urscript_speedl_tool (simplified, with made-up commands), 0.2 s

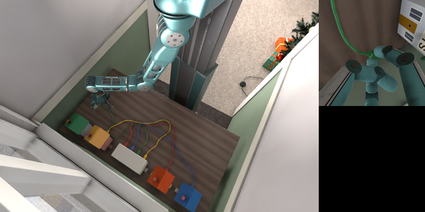R -394 1010 459, -49 86 -14, -83 -51 -23, 21, tips 0 29 106, 12 7 154, -12 7 154. Base. Camera 1083, 0 91 41, 100 1 0

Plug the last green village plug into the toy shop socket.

speedl(in_tool([0.004, 0.030, 0.023, 0.00, 0.37, -0.62]), a=5)
rq_move(244)
set_thumb([0.000, 0.000, 0.000])
set_index([0.000, 0.000, 0.000])
set_middle([0.000, 0.000, 0.000])
set_base([0.000, 0.000, 0.00])
